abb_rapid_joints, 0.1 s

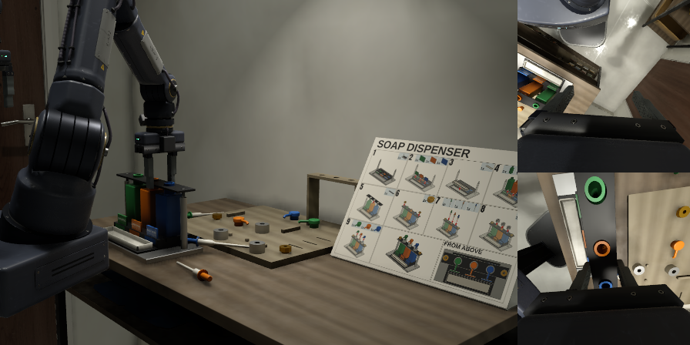R joints -41 37 -41 105 4 48 122, 443 -156 936, 0 0 -100, 88 -48 0, 47. L joints -25 -8 -8 110 -20 84 20, 311 231 1123, 0 0 -100, 0 100 0, 110. Torso joints 519. Base. Camera -790 -903 1192, 92 37 -16, 37 -93 0
T_ROB_R: MoveAbsJ [-41.4,36.8,-41.1,105.2,4.5,47.7,121.8], vmax, fine, tool0;
T_ROB_R: g_MoveTo 47.0;
T_ROB_L: MoveAbsJ [-24.7,-8.0,-8.4,109.8,-20.5,84.5,19.6], vmax, fine, tool0;
T_ROB_L: g_MoveTo 110.0;
Set_torso [518.6];
Set_base [0.0,0.0,0.0];

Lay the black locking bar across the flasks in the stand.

T_ROB_R: MoveAbsJ [-40.9,37.3,-40.8,105.5,4.7,46.8,121.6], vmax, fine, tool0;
T_ROB_R: g_MoveTo 37.1;
Set_base [0.1,-0.1,0.0];
